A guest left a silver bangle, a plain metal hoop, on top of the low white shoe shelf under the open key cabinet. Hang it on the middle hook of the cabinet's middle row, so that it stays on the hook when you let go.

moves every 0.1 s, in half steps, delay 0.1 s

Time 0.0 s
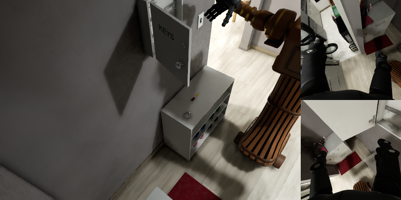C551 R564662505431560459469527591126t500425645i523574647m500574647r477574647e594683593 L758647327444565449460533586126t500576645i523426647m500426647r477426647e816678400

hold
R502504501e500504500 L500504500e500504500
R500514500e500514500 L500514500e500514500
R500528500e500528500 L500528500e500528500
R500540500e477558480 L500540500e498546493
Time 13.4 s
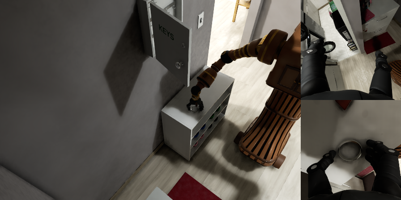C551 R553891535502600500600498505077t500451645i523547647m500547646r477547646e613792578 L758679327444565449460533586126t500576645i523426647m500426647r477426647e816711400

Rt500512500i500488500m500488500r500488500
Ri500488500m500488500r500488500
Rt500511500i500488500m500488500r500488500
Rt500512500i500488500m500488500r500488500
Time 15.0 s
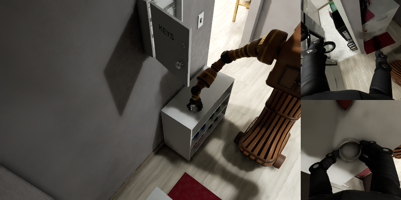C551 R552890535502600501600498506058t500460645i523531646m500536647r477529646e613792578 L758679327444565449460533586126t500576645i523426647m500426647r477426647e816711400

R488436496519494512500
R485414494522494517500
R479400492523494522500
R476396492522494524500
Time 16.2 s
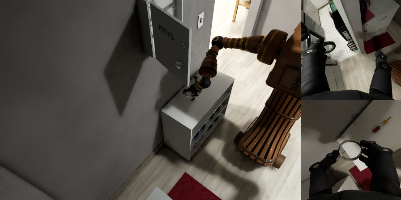C551 R537830531459583537591535521058t500460645i523531647m500536647r477529646e593761586 L758679327444565449460533586126t500576645i523426647m500426647r477426647e816711400

R472394494512500514500
R474394495512500514500
R478396496512500514500
R481406498510500513500e471396478
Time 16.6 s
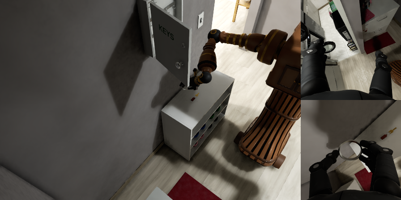C551 R531806530450574545587543525058t500460645i523531647m500536647r477529646e585744583 L758679327444565449460533586126t500576645i523426647m500426647r477426647e816711400

R484412498510500510500i500496499m500490499e480402480
R485412496510500510500e491436486
R485404496510500513500e496442489
R486396499511500516500e499430484
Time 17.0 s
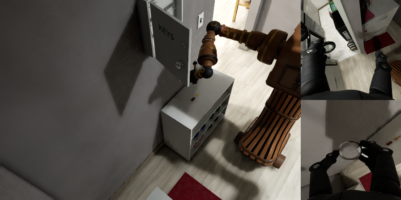C551 R527786529444566550583548528058t500460645i523531646m500536647r477529646e581726580 L758679327444565449460533586126t500576645i523426647m500426647r477426647e816711400

R487392500511500516500e505424484
R488392499511500516500
R490392500511500518500
R489392502510502520500
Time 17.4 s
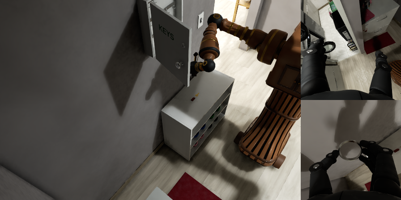C551 R524762529437555555577555533058t500460645i523531646m500536647r477529646e582710577 L758679327444565449460533586126t500576645i523426647m500426647r477426647e816711400

R488392503508502519500
R486394505508502519500
R485394506510502520500
R484394508510500520500
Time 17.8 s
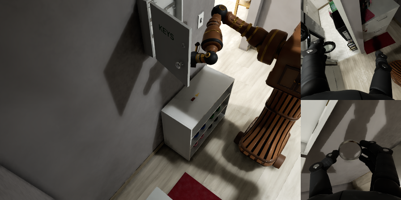C551 R520735530430539560568564536058t500460645i523531646m500536647r477529646e587691574 L758679327444565449460533586126t500576645i523426647m500426647r477426647e816711400

R483394510508502519500
R480394513508502519500
R481394516508502519500
R481396518507504518500
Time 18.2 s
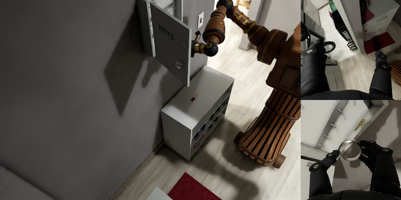C551 R516711532427525563559570540058t500460645i523531646m500536647r477529646e593681573 L758679327444565449460533586126t500576645i523426647m500426647r477426647e816711400

R482396521507504518500
R484404521508504516500
R490418520506504515500
R494436515504502511500
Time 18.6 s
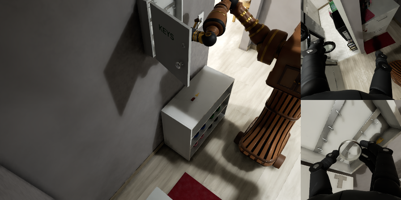C551 R513689537427512567551575542058t500460645i523531646m500536647r477529646e599674572 L758679327444565449460533586126t500576645i523426647m500426647r477426647e816711400

R496458509504502508500
R498476506
hold
hold
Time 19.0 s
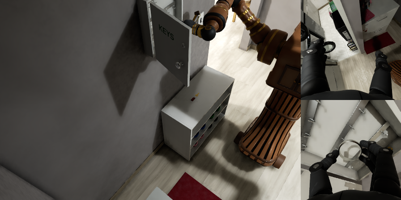C551 R512681539427508568548576543058t500460645i523531646m500536647r477529646e600673571 L758679327444565449460533586126t500576645i523426647m500426647r477426647e816711400

hold
R496500505
R490498507
R482496511500498500500
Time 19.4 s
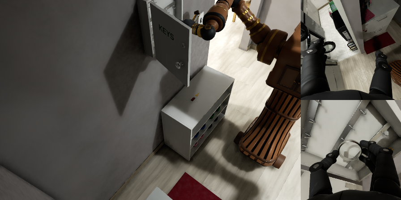C551 R511681539427508568548576543058t500460645i523531646m500536647r477529646e600673572 L758679327444565449460533586126t500576645i523426647m500426647r477426647e816711400

R475496516
R468498523502498501500
R464498528500498503500
R467500528
